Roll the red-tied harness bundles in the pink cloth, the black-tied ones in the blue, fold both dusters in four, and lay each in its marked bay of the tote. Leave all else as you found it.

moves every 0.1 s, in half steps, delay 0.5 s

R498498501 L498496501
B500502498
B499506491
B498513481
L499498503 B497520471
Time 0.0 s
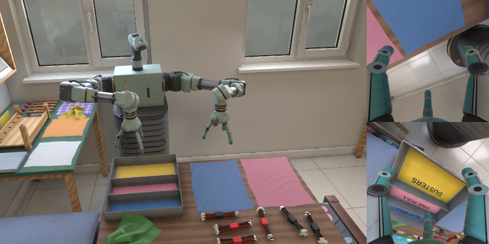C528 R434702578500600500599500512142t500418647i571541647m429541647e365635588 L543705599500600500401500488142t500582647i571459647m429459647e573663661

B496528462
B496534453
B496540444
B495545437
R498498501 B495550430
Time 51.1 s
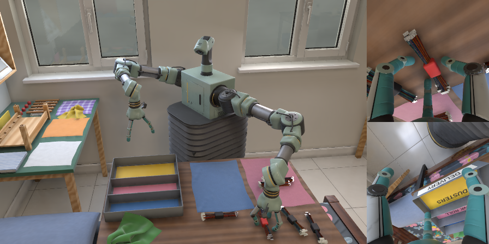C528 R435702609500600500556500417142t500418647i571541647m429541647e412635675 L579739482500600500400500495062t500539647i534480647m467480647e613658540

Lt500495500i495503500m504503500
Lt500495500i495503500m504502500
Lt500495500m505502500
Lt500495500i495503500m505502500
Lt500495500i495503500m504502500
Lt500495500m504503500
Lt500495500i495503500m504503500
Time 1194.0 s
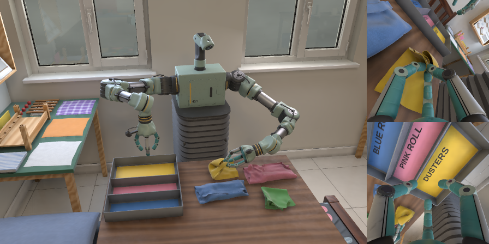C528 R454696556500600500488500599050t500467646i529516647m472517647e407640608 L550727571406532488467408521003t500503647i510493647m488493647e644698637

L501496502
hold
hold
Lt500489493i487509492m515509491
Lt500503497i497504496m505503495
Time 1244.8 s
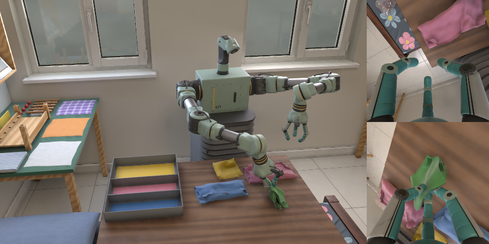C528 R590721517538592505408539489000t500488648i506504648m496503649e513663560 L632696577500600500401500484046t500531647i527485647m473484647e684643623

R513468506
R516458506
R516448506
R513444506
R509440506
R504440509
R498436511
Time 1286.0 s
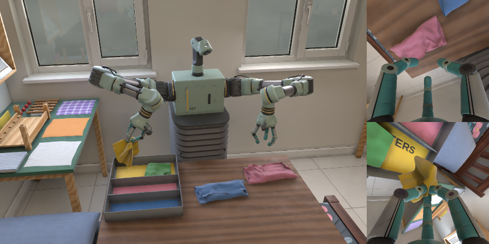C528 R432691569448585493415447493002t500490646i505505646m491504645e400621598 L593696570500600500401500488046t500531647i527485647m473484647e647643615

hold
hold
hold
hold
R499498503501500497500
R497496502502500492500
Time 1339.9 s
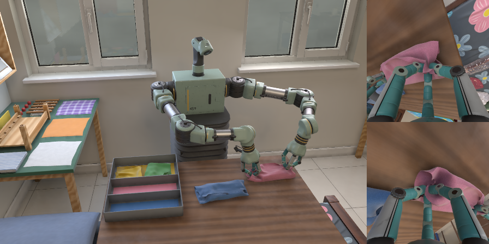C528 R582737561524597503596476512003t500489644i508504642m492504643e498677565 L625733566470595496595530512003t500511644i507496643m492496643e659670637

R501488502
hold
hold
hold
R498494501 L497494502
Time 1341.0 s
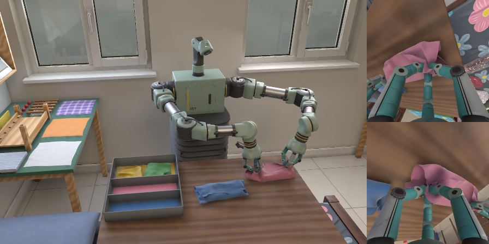C528 R584732561524597502596476512003t500490644i508504642m492504643e499674565 L625730567470595496595530512003t500511644i507496643m492496643e659669637

R502478503500500493500 L497480502
R502482503 L497482502
R502484503500500496500 L498484501
hold
hold
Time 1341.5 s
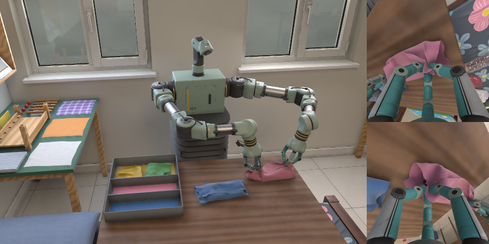C528 R585728561527596503595473512003t500490644i508504642m492504643e499673565 L624727566470595496595530512003t500511644i507496643m492496643e659667637

hold
hold
L497496502
hold
hold
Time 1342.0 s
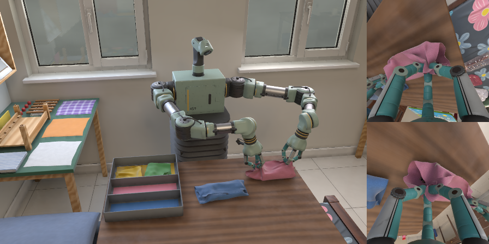C528 R586726561529596503595471512003t500490644i508504642m492504643e498672564 L624725566470595496595530512003t500511644i507496643m492496643e659667637

R497494502 L497494502
R497490502 L498490501
R497484502 L498482501
R498480501 L498478501
R498476501 L497474502
R498476501 L497474502
R498474501 L498474504
R499476503 L499474503
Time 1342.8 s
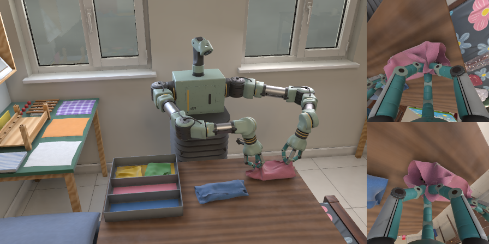C528 R586726561529596503595471512003t500489644i508504642m492504643e498672564 L624725566470595496595530512003t500511644i507496643m492496643e659666637

R499478503 L498476501
R499484503 L498480501
R497488502
R497492502
hold
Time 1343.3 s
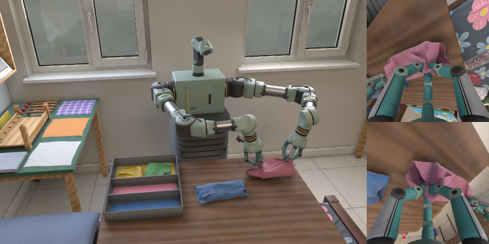C528 R586722561529596503595471512003t500489644i508504642m492504643e498669564 L624721566470595496595530512003t500511644i507496643m492496643e660665637

hold
hold
R497488502 L497488502
R496480500 L496480500
R490468499 L491468501
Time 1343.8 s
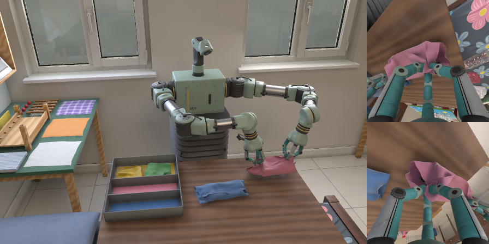C528 R586720561529596503595471512003t500489644i508504642m492504643e498668564 L624718566470595496595530512003t500511644i507496643m492496643e660664637

R485460498 L486460500
R477458498 L477456498
R472458497 L471458495
R466464496 L465462494
R459470495 L458468494
R448474493 L448474493
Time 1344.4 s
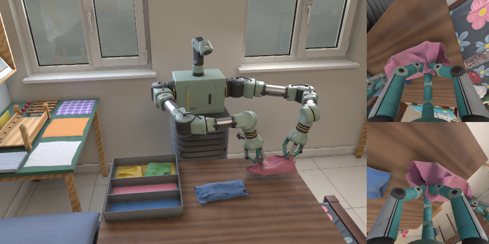C528 R585717561529596503595471512003t500489644i508504642m492504643e497666564 L624716566470595496595530512003t500511644i507496643m492496643e659663636

R437476491 L436478489
R423478488 L422478486
R412480485 L414480484
R405484485 L405482482
R399484484 L401484483
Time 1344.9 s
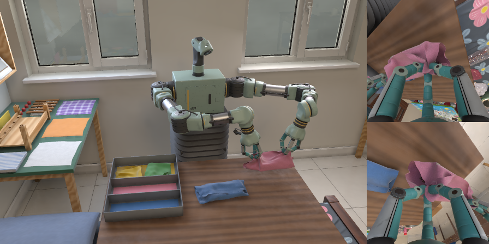C528 R579710560529596503595471512003t500489644i508504642m492504643e491662562 L617709565470595496595530512003t500511644i507496643m492496643e658662633

R399488484 L398488482
R399488484 L398488482
R402492484 L401492483500500500500
R405494485 L407494484
R409496484501502502500 L409496484
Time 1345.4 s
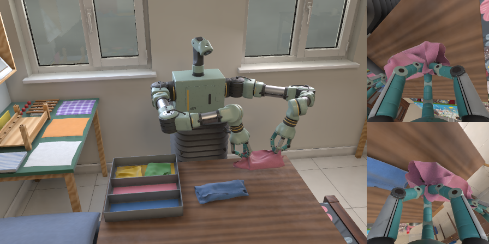C528 R563707557529596503595470512003t500489644i508504642m492504643e476661558 L601706561471596496595530512003t500511644i507496643m492496643e654661623

R412496485 L411496483499500498500
R412496485 L411496483
R412496485 L412496485501502497500
R412496485499500503500 L412496485
R412498485 L414496484
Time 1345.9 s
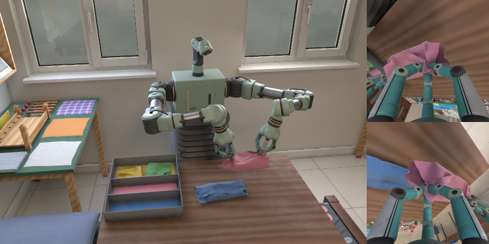C528 R544706553529596503595470512003t500489644i508504642m492504643e458660558 L583705557471596496595529512003t500511644i507496643m492496643e647662610

R412496485499502503500 L413496482499502498500
R412496485 L413496482
R412496485501502502500 L411496483
R414496484e453500519 L412498485499500498500e431492447
R414498484e435494528 L412498485499502498500
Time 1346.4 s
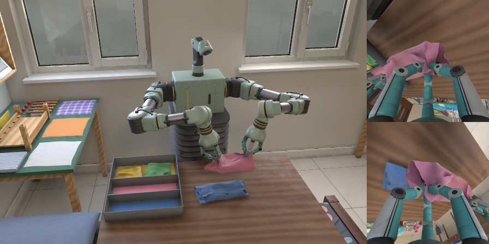C528 R528706550528596503595472511003t500489644i508504642m492504643e443660560 L566705554472596497595528511003t500511644i507496643m492496643e637662598

R414498484499502503500e436492529 L414498484
R412498485499502503500 L414496484499502498500
R412496485 L414496484
R414496484 L413496482499500498500
R414496484 L414498481499500498500
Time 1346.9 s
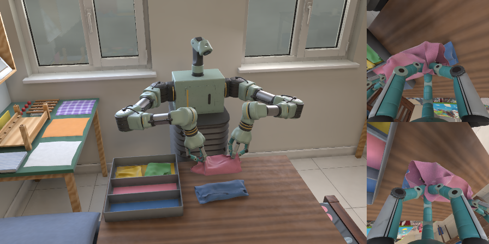C528 R512706546527596503596473510003t500489644i508504642m492504643e429660565 L551705550473596497596527510003t500511644i507496643m492496643e624661588

R417496485499502503500 L415498483
R419496485 L418498484499502498500
R430496488 L430496488
R444496491 L444496491
R466496496501500502500 L466496496
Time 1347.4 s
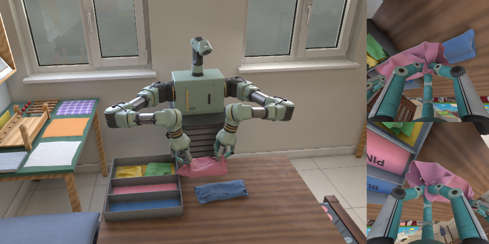C528 R494706542526596503596474510003t500489644i508504642m492504643e416659571 L533705546474597497596526509003t500511644i507496643m492496643e609660579

R485496498 L485496498500500500500
L496496500
hold
hold
hold
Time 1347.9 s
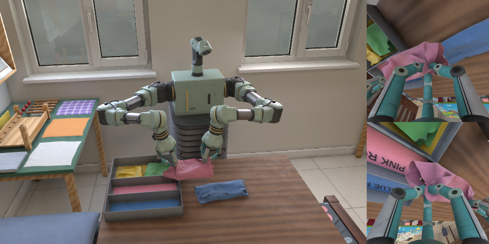C528 R480706540525597503596475509003t500489644i508504642m492504643e408658577 L519705543475597497597525508003t500511644i507496643m492496643e597659575

hold
R502496503
R505496504 L505496504
L507496503
hold
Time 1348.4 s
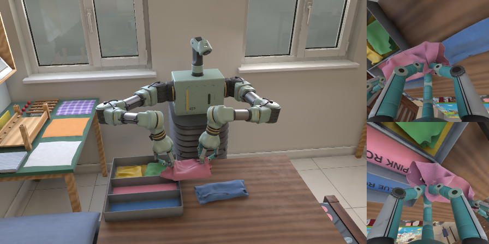C528 R480706539525597503596475509003t500489644i508504642m492504643e408658577 L518705543476597497597525508003t500511644i507496643m492496643e596659574

hold
hold
hold
hold
B500497500
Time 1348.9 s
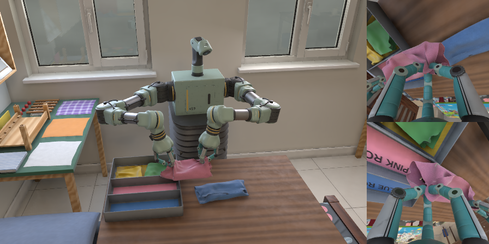C528 R480706539525597503596475509003t500489644i508504642m492504643e408658577 L519705543476597497597525508003t500511644i507496643m492496643e596659574

B500487500
B500473500
B499458500
B499447499
B499440499
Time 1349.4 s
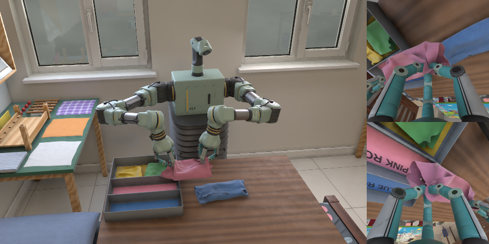C528 R480706539524597503597475509003t500489644i508504642m492504643e408658577 L519704543475597497596525508003t500511644i507496643m492496643e596659574

B500437499
B500439500
B500445500
B499455500
B499467499
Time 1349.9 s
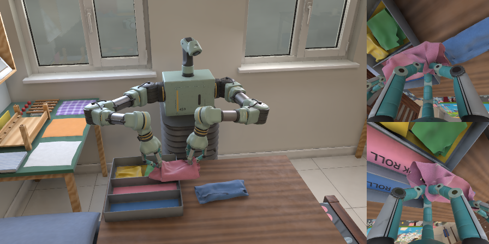C528 R456706537525597503596475508003t500489644i508504642m492504643e387658575 L495704540476597497597525508003t500511644i507496643m492496643e575659572

B500482500
hold
hold
hold
hold
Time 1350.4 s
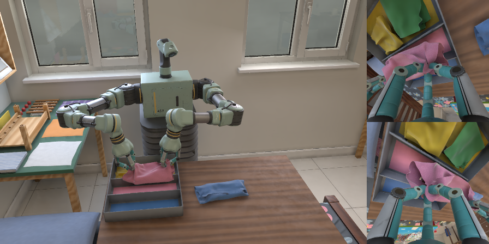C528 R433706534525597503596475508003t500489644i508504642m492504643e362658572 L471705538476597497597524508003t500511644i507496643m492496643e551659569

hold
hold
hold
hold
hold
